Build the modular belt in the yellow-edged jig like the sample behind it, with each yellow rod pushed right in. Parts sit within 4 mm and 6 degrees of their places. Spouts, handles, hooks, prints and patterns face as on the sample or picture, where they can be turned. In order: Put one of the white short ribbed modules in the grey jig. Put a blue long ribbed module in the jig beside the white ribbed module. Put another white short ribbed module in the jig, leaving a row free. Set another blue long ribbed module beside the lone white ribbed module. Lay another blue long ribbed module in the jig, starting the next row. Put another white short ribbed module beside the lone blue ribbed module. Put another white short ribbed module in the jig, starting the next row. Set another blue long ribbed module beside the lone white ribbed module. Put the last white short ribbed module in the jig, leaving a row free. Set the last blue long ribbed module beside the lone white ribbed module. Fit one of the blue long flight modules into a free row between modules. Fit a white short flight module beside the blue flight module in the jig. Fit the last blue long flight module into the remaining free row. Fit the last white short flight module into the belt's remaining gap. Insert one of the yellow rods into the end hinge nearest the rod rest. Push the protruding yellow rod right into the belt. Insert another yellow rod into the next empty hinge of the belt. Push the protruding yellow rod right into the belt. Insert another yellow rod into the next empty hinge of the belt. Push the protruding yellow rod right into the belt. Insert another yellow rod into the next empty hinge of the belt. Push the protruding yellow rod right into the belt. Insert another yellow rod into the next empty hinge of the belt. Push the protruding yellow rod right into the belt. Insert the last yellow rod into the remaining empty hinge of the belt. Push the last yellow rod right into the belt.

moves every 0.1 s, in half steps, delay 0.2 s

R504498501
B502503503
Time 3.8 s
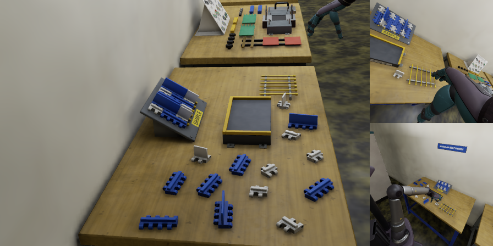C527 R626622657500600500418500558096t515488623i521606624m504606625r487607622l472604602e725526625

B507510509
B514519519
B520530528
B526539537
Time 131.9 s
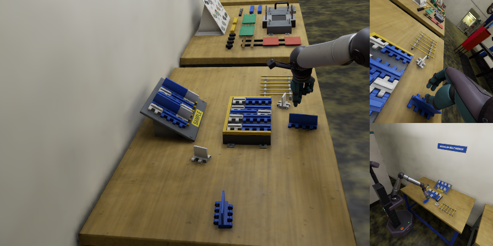C527 R590669606498600501535500594016t515531625i523562625m506563626r490540567l479539560e606585499

R521516479498502498500
R512516485
R507512493
hold
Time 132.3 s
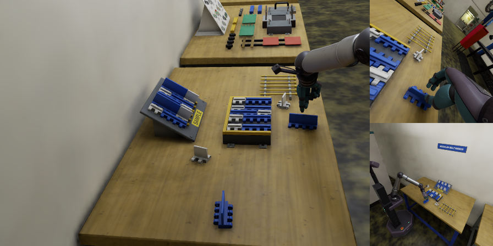C527 R594672602499600500537500593016t515531625i523562625m506563626r490540567l479539560e607584497

R504502499
hold
hold
hold
hold
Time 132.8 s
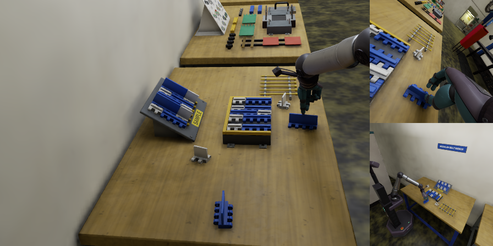C527 R594673602499600500537500593016t515531625i523562625m506563626r490540567l479539560e606584497

hold
R502500500
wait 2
R502518500
R502538500
R502552500
R500550500500500500500
R500538498
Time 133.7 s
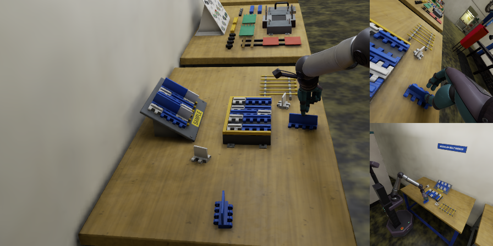C527 R594677602500600500537500593016t515531625i523562625m506563626r490540567l479539560e604586498

R500526498
R502514498
hold
hold
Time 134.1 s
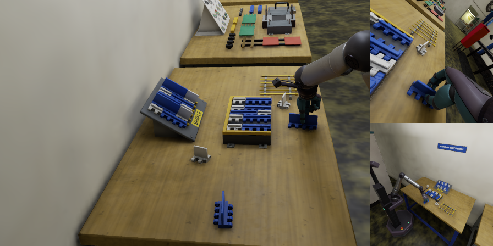C527 R594684602500600500537500593016t515531625i523562625m506563626r490540567l479539560e601588500

hold
Rt500507500i500495500m500494500
hold
Ri500495500m500494500
Rt500501500i500495500m500494500
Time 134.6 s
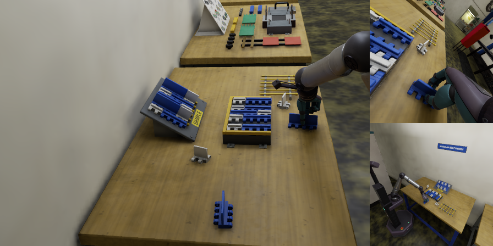C527 R594685602500600500537500593011t515534625i524560626m506560626r490540567l479539560e601588500

Ri500495500m500494500
Ri500494500m500499500
Rt500507498i500499499m500499498r500500499l500500499
Rt501514496i499498499m500498498r500500497l500500498
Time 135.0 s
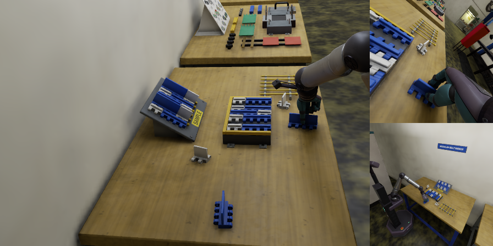C527 R594684602500600500537500593004t515535625i524554626m506554626r490540567l479539560e601588500

Rt502519493i498496497m500493496l501500497
Rt502516494i498494497r500500497
Ri498493497m499491496r500500497l501501497
R502498500t501514495i499492497r500500497
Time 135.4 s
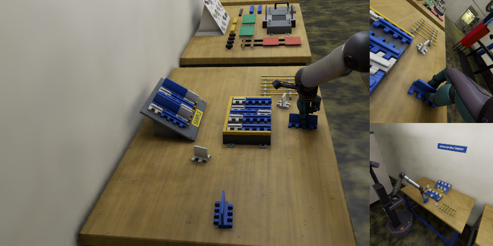C527 R594685602500600500537500593002t515539624i523555626m507555625r490540564l479539558e601588500

Rr500500497l500500498
Rm500492497r500500497l500500498
R502496500
R502488500t501515495r500501497l500501498
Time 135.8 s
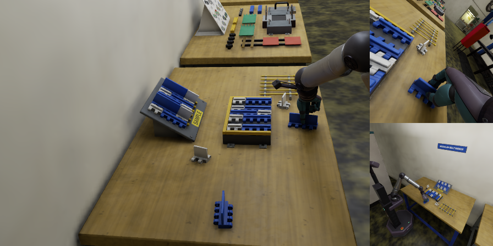C527 R594685602500600500537500593002t515538624i524555625m506554625r490540561l479540555e601588500

R500478498
R496460498
R488444496498500500500m498492496r499501499l500501498
R468428496496498501500
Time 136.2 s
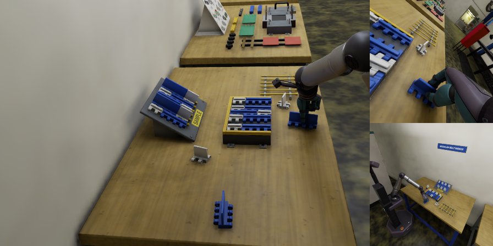C527 R594682602500600500537500593002t516538625i524555625m507554626r491541558l479541553e602587499

R444420495496494501500
R414424493494490503500r500501499
R394436490492488503500
R378456490490488503500
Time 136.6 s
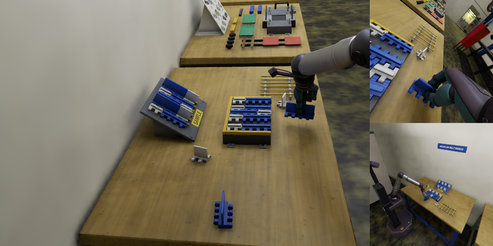C527 R587670601499600498535502594002t515538625i524555625m506554626r490541557l478541551e605585497

R370474489487488504500
R368492489487488504500
R368502489487488504500
R375514488489488505500
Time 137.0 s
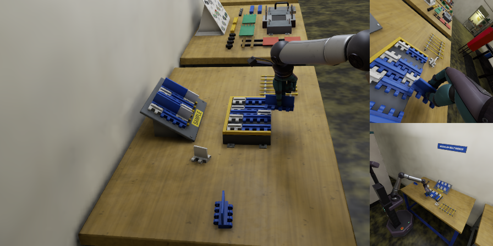C527 R566663599498600492528509596002t515538625i524555625m506554626r490542556l478541551e600589500

R382522489490488503500
R410526492492490503500
R442526495
R474516499
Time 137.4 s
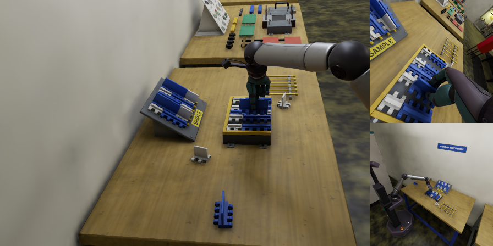C527 R543665597497599485521516596002t515538625i524555625m506554626r490542556l478541551e591598506

R490508497500498502500
hold
hold
hold
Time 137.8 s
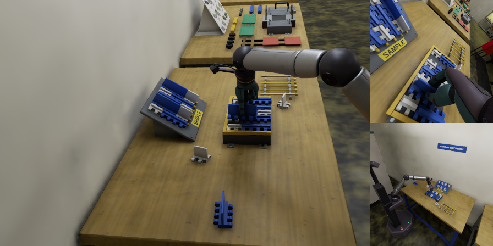C527 R538669597497598483519517597002t515538625i524555625m506554626r490542556l478541551e589600507

R500498498498496500500
R500502498494492497500
R500510498494492497500
R502518498
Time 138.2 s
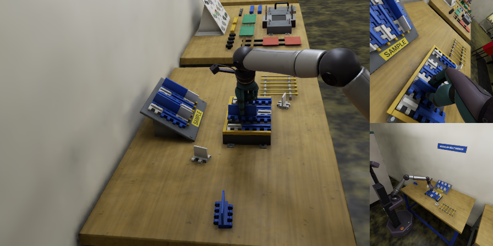C527 R538669596497598482517519597002t515538625i524555625m506554626r490542556l478541551e590600508

R504514502
R505506507
R503500504504500499500
R502500500508500497500
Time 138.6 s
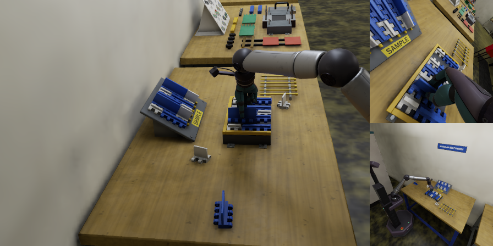C527 R538671597499598480515520597002t515538625i524555625m506554626r490542556l478541551e589601509

R501502494515500496500
R501506492521500497500
R500510488527500495500
R498514486529500496500
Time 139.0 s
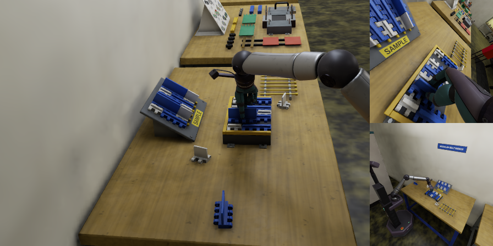C527 R538672597501599487515512598002t515538625i524555625m506554626r490542556l478541551e588600505

R498510488521500497500
hold
hold
hold
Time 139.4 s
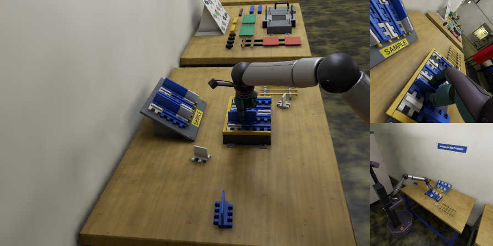C527 R538674595503600500516499599002t515538625i524555625m506554626r490542556l478541551e586600498

hold
Rt500508498i499496499m500496498
Rt500501500i500499500m500499500
Rt500498500i500502500m500502500
Rt500496500i500504500m500504500
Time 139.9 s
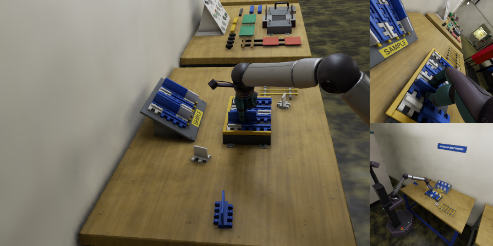C527 R538674595503600500516499599002t515537625i524555626m506554626r490542556l478541551e585600498

Rt500494499i500508499m500508499r500499502l500499501
Ri500506500r500497503l501497503
R502498500t500497500r500499506l500498505
Rr500499504
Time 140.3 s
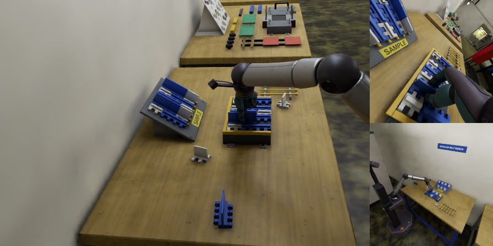C527 R538674595503600500516499599013t515533625i524560625m506560625r490541557l478541551e586600498

Rt500501500r500500503l500500502
R502496498r500500502l500501503
R502490498r500500502
R502478498r500500502
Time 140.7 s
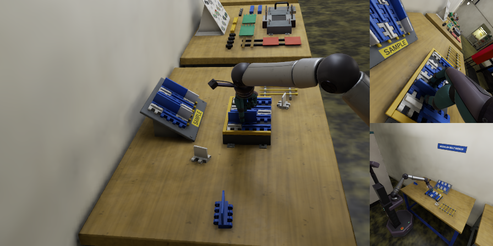C527 R538674596503600500516499599017t515531625i524562625m506563625r490540562l478539556e586600498

R497460496r500500502l501500501
R489440489500502502500r500500502
R472438468501508504500
R447452443501516508500l500499501
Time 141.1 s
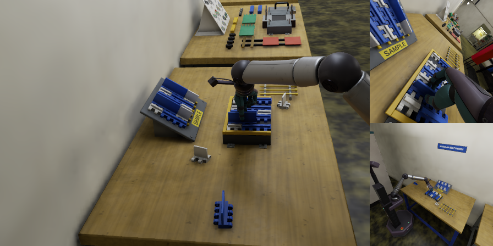C527 R537670595503600500516499599016t515532624i524562625m506563625r490540565l478540558e587598498

R427474424503522510500
R418490415502526512500
R417496413502526512500
R417498411502526512500
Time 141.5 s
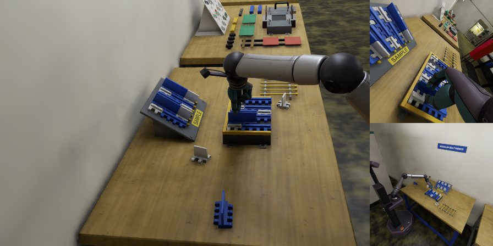C527 R529662587499600501523499597016t515532624i524562625m506563625r490540566l478539559e585599493

R415502410504526513500
R415510412504526513500
R422526419504524513500
R433542429505522511500
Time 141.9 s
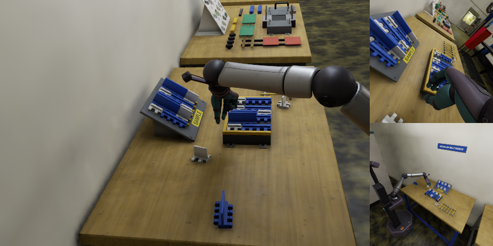C527 R512662570491599505541499591016t515532624i524562625m506563625r490540566l478539559e577607485

R449550445503516508500
R468548466501510504500
R486534484
R499518496
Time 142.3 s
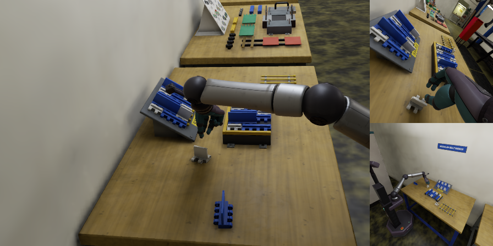C527 R500669558486599509552500586016t515532624i524562625m506563625r490540566l478539559e571615482

hold
hold
hold
hold
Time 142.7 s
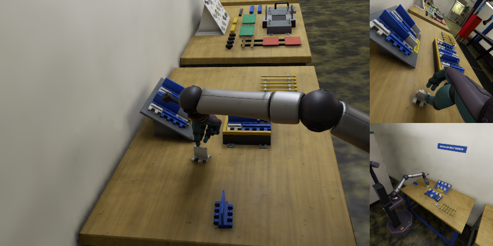C527 R499673556485599509552500585016t515532624i524562625m506563625r490540566l478539559e571616482

hold
R502498502
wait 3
R502518500
R502538500
R502552498
R502550500
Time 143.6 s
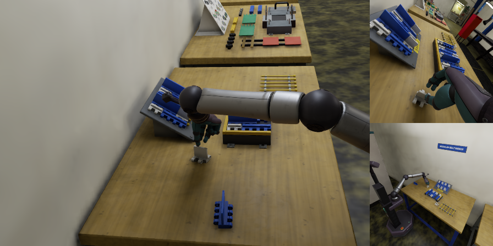C527 R499674557485598509552500585016t515532624i524562625m506563625r490540566l478539559e570617482

R502538500
R502528500
hold
hold
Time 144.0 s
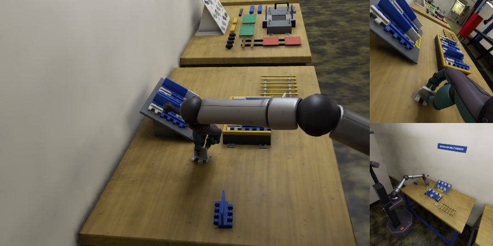C527 R499683557485599509552500585016t515532624i524562625m506563625r490540566l478539559e569619481

hold
hold
Rt500505500i499495500m501495500
hold
Rt500505500i500494500
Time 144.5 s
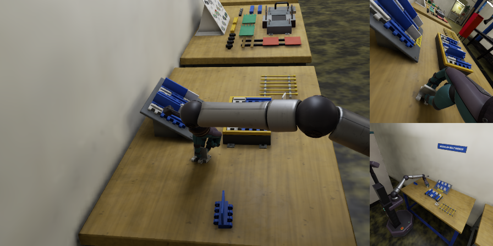C527 R499684556485599509552500585015t515532624i524562626m506562625r490540566l478539559e569619481

Rt500505500i500494500m500495500
Rt500505500i500494500m500495500
Rt500501500i500497500m500495500
Rt500504499i499497499m500499499
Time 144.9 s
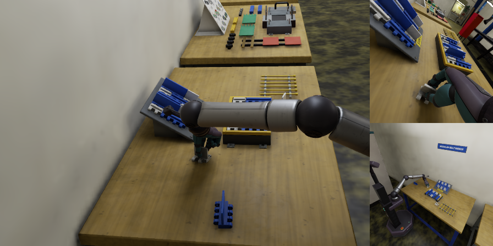C527 R499684556485599509552500585004t515537625i524556626m507557625r490540566l478539559e569619481

Rt501510497i499496498m499497498r500501499l501500499
Rt502516494i498494497m499495497r500500497l501500497
Rt502516494i498493497m499494497
Ri498492497m499493496r500500497
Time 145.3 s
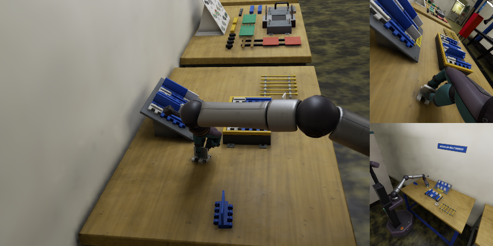C527 R499684556485599509552500585002t515538625i524554626m506555625r490540565l479539558e569619481

Ri499491497r500500497l501501497
Rm500493497
Rr500500497
R502494500r500500497l500500498
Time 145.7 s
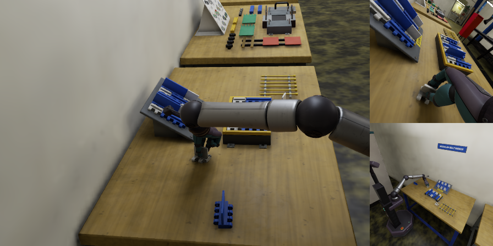C527 R499684556485599509552500585001t515538624i524554626m506555625r490540561l479540555e569619481

R502486500
R506472499
R512456498500498502500r500501498l500501498
R529444492
